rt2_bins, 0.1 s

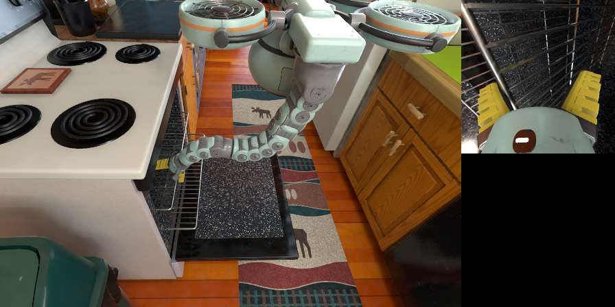R 244 -496 582, -1 -68 -74, 1 -74 68, 87. Camera 862 -261 1365, -69 3 -73, 2 100 3

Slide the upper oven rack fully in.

0 128 116 129 125 127 128 1
